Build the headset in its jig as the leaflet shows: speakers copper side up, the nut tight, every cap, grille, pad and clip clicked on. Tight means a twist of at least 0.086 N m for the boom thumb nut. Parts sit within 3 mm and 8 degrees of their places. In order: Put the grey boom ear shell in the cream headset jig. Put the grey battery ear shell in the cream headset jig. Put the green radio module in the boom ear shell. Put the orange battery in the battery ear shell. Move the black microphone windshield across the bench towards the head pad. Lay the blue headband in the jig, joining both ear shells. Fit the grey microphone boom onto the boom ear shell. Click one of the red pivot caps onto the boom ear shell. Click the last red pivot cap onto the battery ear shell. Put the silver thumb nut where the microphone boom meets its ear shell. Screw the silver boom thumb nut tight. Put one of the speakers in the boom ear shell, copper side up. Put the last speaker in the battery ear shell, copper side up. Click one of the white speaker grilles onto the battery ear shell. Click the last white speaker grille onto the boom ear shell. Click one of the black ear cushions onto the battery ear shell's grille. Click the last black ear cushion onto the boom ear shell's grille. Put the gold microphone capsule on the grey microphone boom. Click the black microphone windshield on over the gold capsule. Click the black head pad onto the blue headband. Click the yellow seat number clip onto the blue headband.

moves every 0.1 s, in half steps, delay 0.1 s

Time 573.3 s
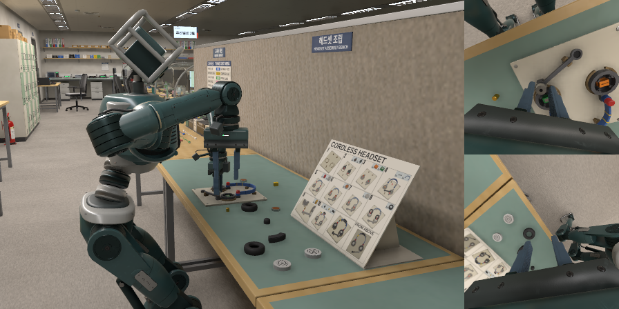C512 R496572519500600500400500503039e433537483 L486621644500600500515500599028e471536711

L500500500500388500500e500498502
L500500500500388500500
L500500500500390500500
L500500500500390500500
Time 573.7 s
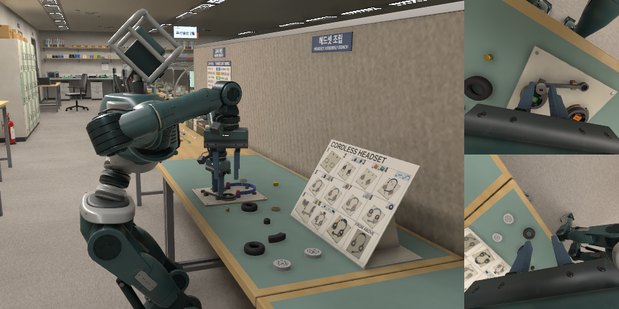C512 R496572519500600500400500503039e433537483 L486620644500600500437500577028e471536712

L500500500500390500500e500500500
L500500500500390500500
L500500500500392500500
L500500500500390502500
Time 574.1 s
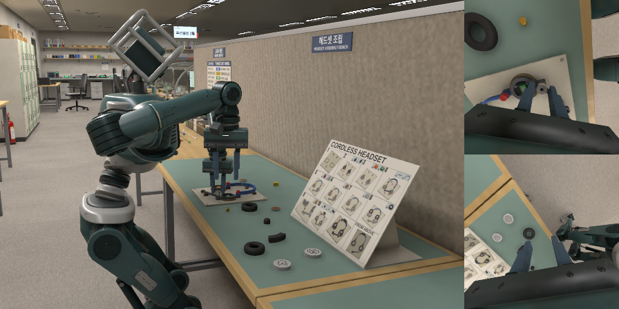C512 R496572519500600500400500503039e432537483 L486620644500600500400500507028e471537712

L500500500500388502500e500502500
L500500500500388500500
L500500500500390500500
L500500500500390500500
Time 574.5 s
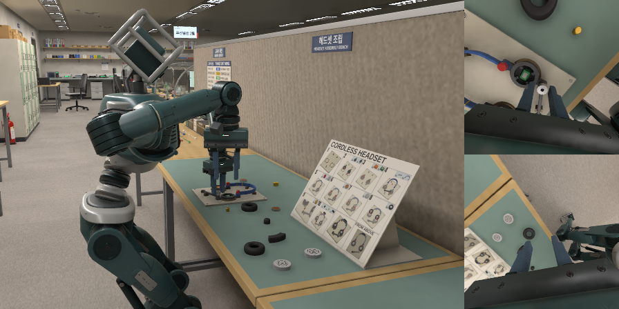C512 R496572519500600500400500503039e432537483 L486620644500600500427500431028e471538712

L500500500500390500500e500500498
L500500500500390500500
L500500500500388500500
L500500500500388502500
